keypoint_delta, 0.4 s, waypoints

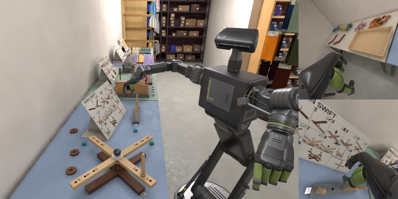R -146 567 1313, -1 100 -1, -92 0 39, 28, tips 14 25 124, 24 68 125, 7 69 126, -10 41 66, -21 39 60. L 292 399 373, 0 100 0, 57 0 82, 38, tips 15 -11 114, 15 -83 115, 6 -43 74, -10 -40 66, -21 -39 59. Base. Camera 772, 1 42 91, 100 -1 0

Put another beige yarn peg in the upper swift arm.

R559517655497500494503500505t500500500i500500500m500500500r500500500l501500499 L501499501502501503497501496t500500500i500500500m500500499r500501500l500500500 B500500500
